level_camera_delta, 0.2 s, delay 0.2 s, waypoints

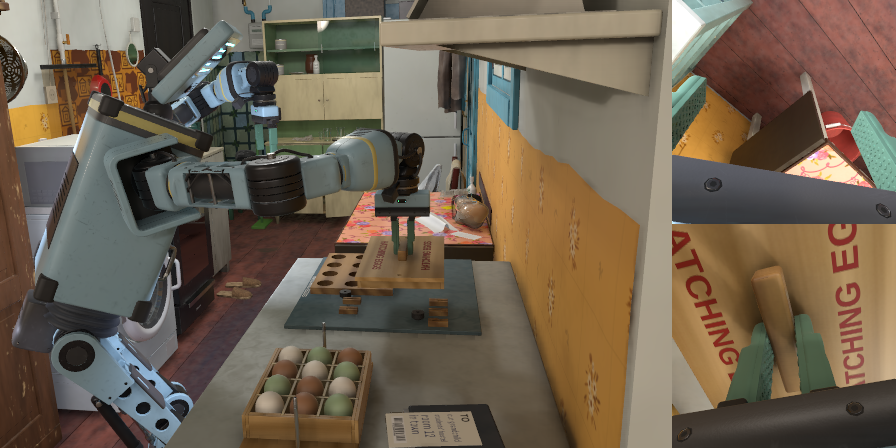R 128 392 1275, 1 100 -1, -99 1 17, 18. L -209 245 1829, 0 100 0, -42 0 91, 110. Base. Camera 540, -1 25 97, 100 3 0

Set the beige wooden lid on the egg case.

R454499405500501501482 L500500500500500500500 B500500500
